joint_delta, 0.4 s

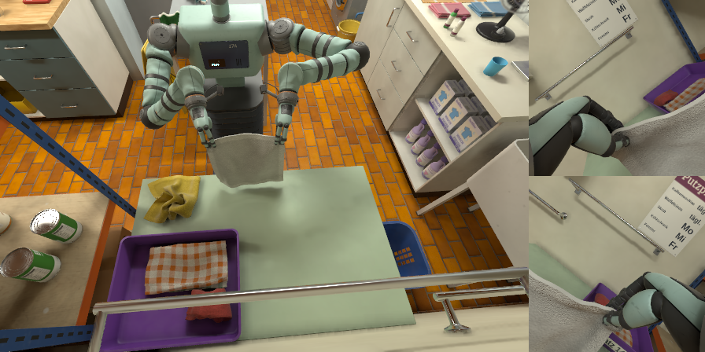R joints 64 23 -26 116 57 -122 95, 549 -41 1116, 40 20 -89, 91 0 41, 0, tips 12 31 106, 19 43 106, 2 41 106. L joints 80 74 -56 124 66 -76 102, 550 165 1114, 39 -21 -90, -92 0 -40, 0, tips 13 -34 104, 17 -44 105, 3 -42 103. Torso joints 241. Base. Camera 1023 79 1716, -50 5 -86, 8 100 1

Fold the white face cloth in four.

R486490498509522462519500t505534482i496478488m502489493 L499499490511523476512501t503475487i499518491m501506497 B500500500
